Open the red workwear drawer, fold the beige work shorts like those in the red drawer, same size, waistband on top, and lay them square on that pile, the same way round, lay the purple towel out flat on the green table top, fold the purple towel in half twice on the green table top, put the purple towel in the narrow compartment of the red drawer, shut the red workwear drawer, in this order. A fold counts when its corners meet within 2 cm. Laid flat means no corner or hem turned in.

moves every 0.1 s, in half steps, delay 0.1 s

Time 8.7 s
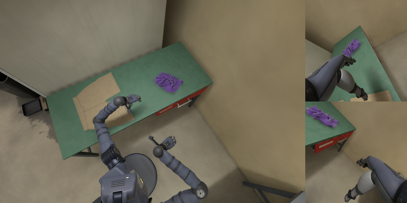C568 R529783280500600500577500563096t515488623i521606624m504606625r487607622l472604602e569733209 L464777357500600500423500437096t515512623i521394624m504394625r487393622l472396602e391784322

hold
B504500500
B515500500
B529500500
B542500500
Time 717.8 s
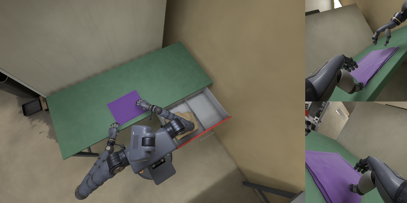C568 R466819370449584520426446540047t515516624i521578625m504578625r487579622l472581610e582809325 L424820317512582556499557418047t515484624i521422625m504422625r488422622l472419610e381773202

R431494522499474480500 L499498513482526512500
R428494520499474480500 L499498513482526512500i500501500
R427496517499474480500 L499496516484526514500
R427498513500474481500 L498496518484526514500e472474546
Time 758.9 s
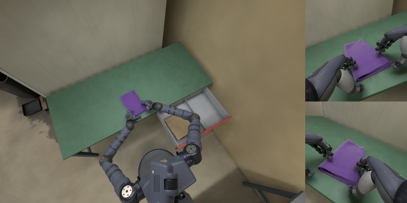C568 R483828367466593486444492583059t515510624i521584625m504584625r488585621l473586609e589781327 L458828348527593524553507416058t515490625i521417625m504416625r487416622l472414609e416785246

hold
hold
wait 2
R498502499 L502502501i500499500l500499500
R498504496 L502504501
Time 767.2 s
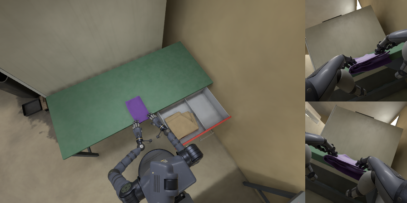C568 R495843342435562543467426558085t515497624i521597625m504597625r488598622l472596606e584821248 L470844329497562578533574442086t515504625i521402625m504403625r488402622l472403606e427810220

R499488502r500503500 L500486500m500498500
R498486503502500501500m500502500 L498484503502500501500
R491490513502500501500 L493490515m500498500e494492513
R486496525503500502500 L488496526503500502500t500501500
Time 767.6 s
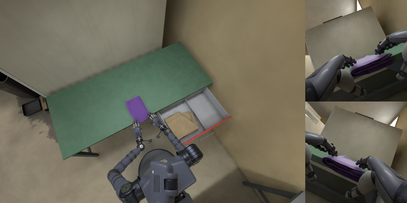C568 R495841343434561544468425557090t515494624i521600625m504599625r488600622l472599605e585821249 L469841329496561579532575443090t515506625i521400625m504401626r487400622l473404606e426809221

R484500528m500501500 L483500530
R485502526502500501500 L484500525502500501500
R489500521502500501500 L487500520502500501500
R489500517502500501500 L491500518
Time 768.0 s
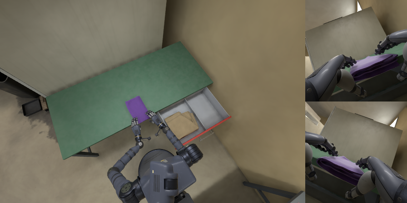C568 R491841349434560545469423556091t515494624i521600625m504600625r488601622l472600605e579823253 L466841335496560580532577444091t515507625i521400625m504400626r487400622l473404606e426808224

R491500513 L493500515502500501500
R494500513502500501500 L493500510
R497500508 L496500507
R498500503 L497500505
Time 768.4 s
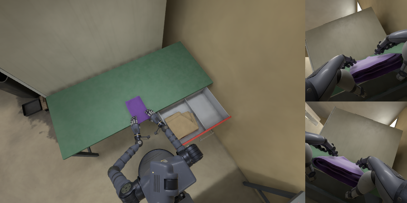C568 R490841352433559545469422555091t515494624i521600625m504600625r488601622l472600605e576823254 L465841338495559580531577445091t515507625i521400625m504400626r487400622l473404606e427807225

hold
hold
hold
R501498498t500504501i500498500m500499500r500498499l500499501 L501498498502500501500t500499500i499501500r500502500l499498499
R502498497t500510502i499495501m500497500r500495499l500497502 L502496497t500492502i499504501m500502500r500504500l499500500
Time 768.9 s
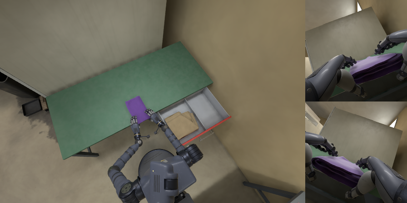C568 R490841352433559545469422555091t515494624i521600625m504600625r488600622l472600605e576823254 L464841338495559580531577445091t515507625i521400625m504400626r487400622l473403606e427807225

R502498497t500501500i500499500m500499500 Lt500496500i500504500m500504500r500504500
R502496497t500506500i500497500m500498500r500496500l500497502 L502498497i500504500m500504500r500505500l500501501
R500496496502500501500t500498499i500499500m500497500l500499500 L502496497m500505500
R500496496t500501499i500496500m500495500r500495500l501497501 L502496497t500499499i500503500m500505500r500505500l500502501
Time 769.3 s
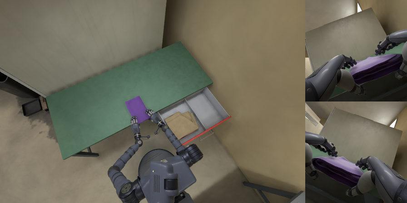C568 R490840351433559545469422555081t515501625i521596626m504597625r488595621l472596607e577823253 L465840338495559581531578445081t515502625i521406626m504404626r487406622l473406607e427808225

R500496496t500501499i500496500m500495500l500498501 L500496496t500497500i500503500m500504500r500503500
R502496497t500503500m500495500r500495500l500498501 L500496496t500496500i500503500m500505500r500504500l500503501
R504496498t500505500i500497500m500495500 L502496497503500499500t500496500i500503500r500503500l500503501
R502496497t500505500i500497500m500495500r500496500l500497501 L504496498i500503500m500505500r500505500l500504501
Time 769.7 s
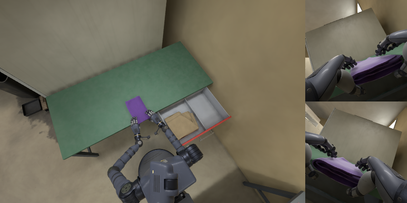C568 R490840350433558546469422554074t515502624i521592626m504591625r488589621l473591609e577823253 L465839337495559581531578445074t515498625i521409626m504411625r487410622l473409608e427808224

R502496497t500504500i500497500m500495500 L502498497t500497500i500503500r500503500
R502496497502500501500t500504500i500497500m500495500r500496500l500496500 L502498497t500496500i500503500m500505500r500504500l500504500
Rt500504500i500497500m500496500l500497500 L502496497i500503500m500503500r500503500
R500496496t500504500i500496500m500495500r500495500l500497500 L502496497t500496500i500503500m500504500r500505500l500504500
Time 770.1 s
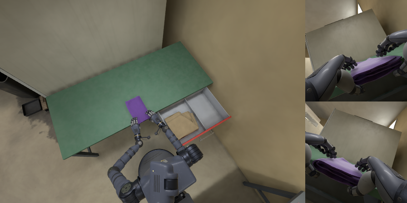C568 R491839350433558546470421554063t515508624i521588626m504585625r488585621l473586610e577823252 L466839336495558581531578446064t515494625i521413626m504416626r487415622l473414609e427808224

Rt500504500l500497500 L502496497t500496500i500504500
R502496497498500499500t500504500i500496500m500495500r500495500l500496500 L502496497t500496500m500505500r500504500l500504500
R502496497t500504500i500496500m500497500l500497500 L502496497t500496500i500504500r500503500
R502498497t500504500i500496500m500496500r500496500l500496500 L502498497497500501500t500496500i500504500m500505500r500504500l500504500
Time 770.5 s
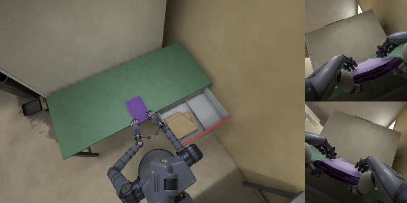C568 R491838349433558546469422554053t515513624i521583626m504579625r488580621l473582609e580823253 L466838336495558581531578446056t515490625i521417626m504421626r488420622l473419609e426808223

R502498497t500504500i500496500 L502498497t500496500i500504500
R502496497498500499500t500504500i500495500m500495500r500496500l500497500 L502496497t500496500i500505500m500504500r500505500l500504500
R502496497t500504500i500495500m500497500l500497500 L502496497498500499500t500496500i500505500l500503500
R502496497498500499500t500504500i500494500m500496500r500495500l500496500 L502496497t500495500i500506500m500504500r500505500l500505500e492496502
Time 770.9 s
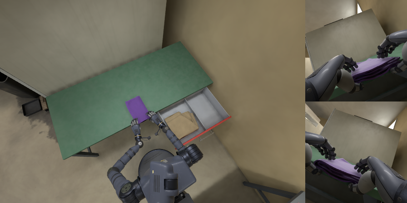C568 R491837348433559545469422555043t515517624i521577626m504574625r488575621l473578609e583822254 L467837335495559581531578445046t515485625i521423626m504426626r488425622l473423609e426808223

R500496496t500504500i500494500m500497500l500496500e515498507 L502496497t500495500i500506500
R502496497t500504500i500494500m500495500r500496500l500496500e515498507 Lt500495500i500506500m500505500r500504500l500504500
R502496497498500499500t500504500l500496500e515496510 L502496497498500499500t500495500l500503500
R502496497i500497499m500499499r500495500l500494500e517496514 Lt500498500m500501500r500504500l500504500
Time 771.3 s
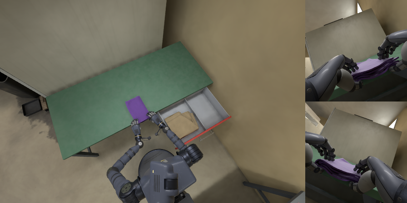C568 R492837347433560545469423556033t516522625i521570626m504570625r488570621l473573609e587822256 L467837334496560580531577445034t515479625i521430626m504430626r488430622l472428609e425807223

Rt500512497i500492498m500497499r500493500l500493500e511496509 L501498498t501489498i500507499m500503499r500507500l500507500
Rt501520494i500489497m500495498 Lt501482495i500511497m500506498r500507500l500507500
Ri500491498m500495499 L498500499t501484496r500505500l500505500
Rt500507498i500495499r500497500l500497500 Lt500495499i500504499m500503500r500504500l500503500
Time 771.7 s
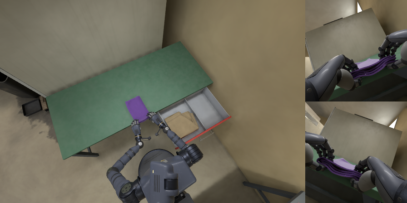C568 R492836347434560545468423556013t516536621i521562624m504565624r488564621l472566610e588821257 L467836334496560580532577444013t516466622i521439624m504435624r488437622l472435609e425807223

Rt500500501i500498500m500499501 Lt500502501i500501500l500502500
Rt500498501r500497500l500497500 Lt499503501r500503500l500503500
Rt499497501i500499500 Lt499503501i500501500r500503500
Rt499497501r500497500l500498500 Lt499502501
Rt499497501i500499500 Lt499502501l500501500
hold
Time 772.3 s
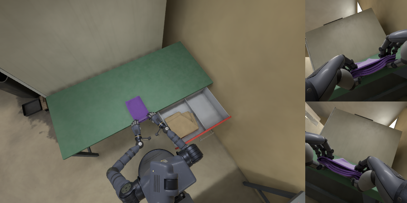C568 R492836347434560545468423556017t515530623i521562625m504564625r488560622l472561610e588821257 L467836334496560580531577444018t515470624i521439625m504437625r487441622l472440609e425807223

Rt500498501 Lr500502499l500501500
Li500500501
R497498501498500499500 L500500500497500498500
R497498501495500497500i500500501r500498500l500499500 L500500500493500496500
R499500502491500496500e567470588 L502502501492500495500i500501500m500501501r500501500l500501500
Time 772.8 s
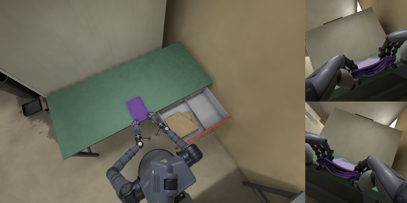C568 R492836347434561544468425557019t515529624i521562625m504564625r488559622l472561610e593820262 L467837334497562578533575442018t515471624i521438626m504437625r487443621l472441609e425807223

R502504501489500495500 L502502501492500495500
R502504501490500493500m500499501l500499500 L499502502492502495500
R500504500490500493500 L499502502490502493500i500501500m500501500r500502500l500501500
R498500499488500492500t500501500i500499500r500498499 L499500502488500492500
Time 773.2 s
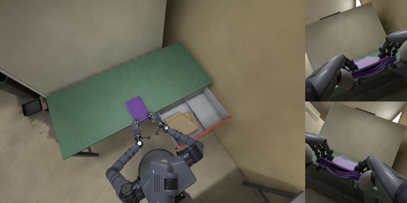C568 R492837347437567539465430563019t515529624i521562626m504564626r488559622l472559609e602813278 L467837334500567574535570437017t515471624i521439626m504438625r487443622l472442609e423806223

R499498502484498492500m500499500l500499500 L499498502484498492500
R500498504482498491500 L498498503480500490500i500501500m500501500
R498496503482500488500t500502500i500499500m500498500r500498500 L498496503480500490500
R498496503480500487500 L498496503480500490500
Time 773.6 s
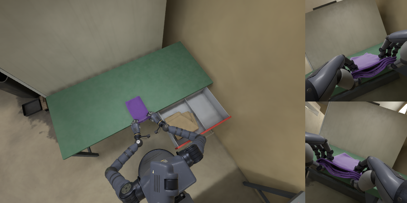C568 R492836347442575530460441570018t515529624i521562626m504563626r488558622l472558609e606805292 L467836334504576565540559429017t515471624i521439626m504438625r487444622l472442609e422804225

R498496503479500489500i500498500l500499500 L498496503480500490500m500501500
R498496503480500490500m500498499r500498500 L498496503482500488500t500498500l501501500e484480518
R498496503480500490500 L498496503482500488500
R498498503482500488500t500502499i500498499r500497499l500499500e496466547 L498496503480500490500i500501500
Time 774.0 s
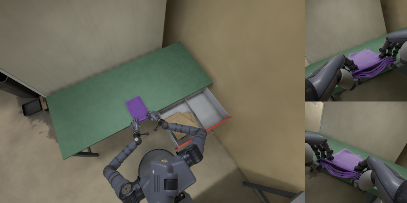C568 R492836348448583519456455578016t515530625i521561626m504562625r487557622l472557609e606798302 L467836334511583554544545422017t515471624i521439626m504438626r487444622l473443609e419800228

R499498502482500488500t500502500 L498496503480500490500i500502500m500502500r500502500
R499498502484500492500 L499498502484500492500
Lt500498500l500501500
L500500500i500502499r500502499
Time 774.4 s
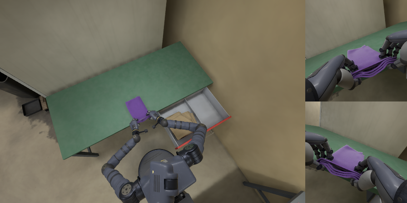C568 R492835348453588510454466582015t515530625i521560625m504561625r487556622l472557609e605794309 L467835334515588545546534418016t515471625i521440626m504439626r487444622l473444609e417798231

Lt500497499m500502499r500503499
Rm500499500 Ll500501500
Lm500502500
Lt500497500
R500500500498500499500 L500502500498500499500
R499500502495500497500 L499500502497500498500
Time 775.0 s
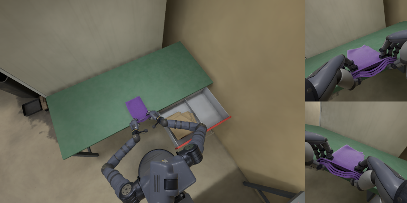C568 R492835348453588510454466582015t515530625i521560625m504561625r487556622l472557609e605793309 L467835334515588545546534418014t515470625i521441625m504440626r487446622l473445609e417798231

R498500503492500495500 L498500503492500495500
R497498505487500494500 L497500505487500491500i500502500
R497498505484500492500 L497498505483500489500
R497498505480500490500 L497498505480500490500l500501500
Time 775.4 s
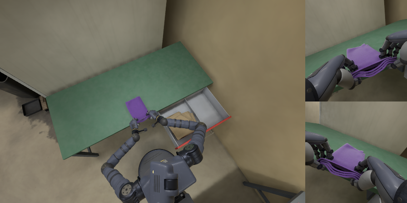C568 R492835348457590504453474584015t515530625i521560625m504560625r487555622l472557609e603790313 L467835335520590539547526416014t515470625i521441626m504441626r487446622l473445609e416795234

R496496507477500488500 L496496507477500488500t500496499r501502500e491472525
R496496507475500486500 L496496507475500486500i500502500m500502500e491470528
R496496507475500486500t500502499 L496496507475500486500e495474526
R496496507477500485500 L497498505477500488500e496478524
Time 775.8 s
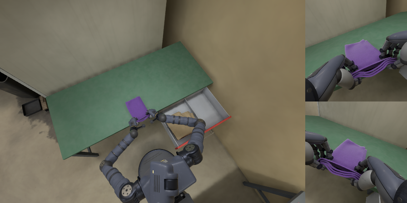C568 R491834349465593488451493587015t515530625i521560625m504560624r487555622l472557609e599785319 L466834335528593524549507413013t515470625i521442626m504441626r488447622l473446609e415790239

R497496505480500487500 L498498506479500489500r500502499l500501500
R497498505480500490500 L498498506480500490500
R498498503484500492500 L498496503485500490500t501495499
R499498502490500493500 L499498502490500493500
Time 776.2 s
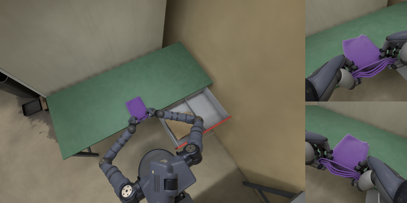C568 R491833349473593474451510587014t515530624i521560625m504560624r487555622l472557609e595783323 L466833336535593510549490413013t514470625i521443626m504442625r487447622l473447609e415786243

R500498500495500497500m500500501 L500500500493500496500i500502499
L500500500
hold
Lm500501500
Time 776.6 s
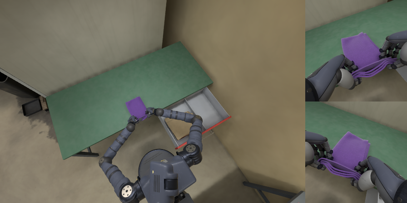C568 R491833349475592471452514586014t515530624i521560625m504559625r487555621l472557609e594782324 L466833336538592506548486414012t515470625i521443626m504443625r487448622l473447609e415786244

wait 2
Rt500506499i500496499m500499500 Lt501491498i500504499m500502499
Rt501513497i499493498m500498499 Lt501484496i500507498m500504499
Rt502519494i499490497m500496499 Lt502478493i499511496m500505498
Rt502519493i499489496m500495498r500499500l501499500 Lt502478492m500506497r500502500
Lt502478492i499512495l500501500
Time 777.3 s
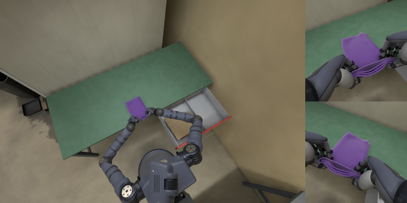C568 R491833349475592471452514586008t515535623i521558625m504558625r487554622l472556610e594782324 L466833336538592506548486414007t514466624i521444625m504443625r487448622l473447609e415786244

Rl500499500 Li500512496
Rt502517494r500499500
Lm500506498
Rl500499500
Ri499489496r500499500 Lr500502499l500501500
Li498512495m501506497
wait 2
R499500502 L500500500
R498498503 L499498502
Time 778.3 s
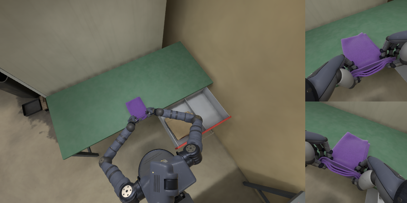C568 R491833349475592471452514586008t515535623i520558625m504558625r487554622l472555609e594782324 L466833336538592506548486414007t515466624i521444626m505444625r487449622l472449609e415786244

R497494505 L497494505
R497486508 L495486508
R494480513 L494480513
R491472518 L491472518
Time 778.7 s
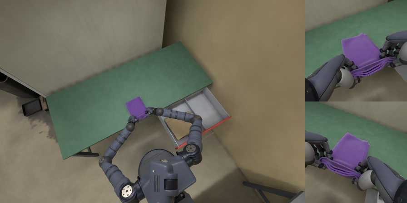C568 R490831351475592471452514586008t515536623i520559625m504558625r487554622l472555609e593782325 L465831337538592506549485414007t515466624i521444626m505444625r487449621l472449609e415784245

R489466521t502517494m500495498 L487464520
R488462523e487480516 L487462520
R486462522i500488496 L486462522502500501500
R487462520502500501500 L486462522
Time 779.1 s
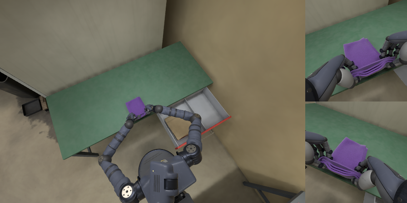C568 R488824355475592471452514586008t515536623i520559625m504559625r487554622l472555609e590778328 L463824342538592506548486414007t515465624i521444626m505444625r487450621l472449609e414781248

R489464521t502517494r500499500 L489462521502500501500
R489462521502500501500 L489462521
R489462521t502518494 L488462523502500501500
R488462523502500501500 L489462521502500501500e497474515
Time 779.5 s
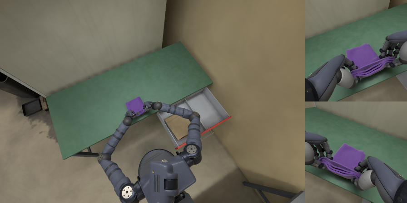C568 R485816360475593472451513586008t515536623i521559625m504559625r487553622l472555609e587775330 L460816347537592507549487414007t515465624i520444626m505444625r487450621l472449609e414776251

R487462520m500494498 L487462520
R487462520502500501500r500498499l500499500 L487462520502500501500
R490462520i500487496 L487462520
R490460520502500501500 L490460520502500501500
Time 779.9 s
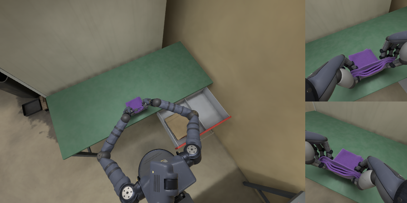C568 R482808364474593473451512587007t515536624i521559626m503558625r487553622l472554609e583773332 L457808351537593508549488413007t515465624i520444626m505444625r487450621l472449609e414771255

R490460520502500501500t502518493 L491460518503500502500
R489460517503500502500t502519493i498487495m501493497r501498500 L491460518
R491460518504500500500 L489460517503500502500
R492460516504500500500l500499500 L489460517
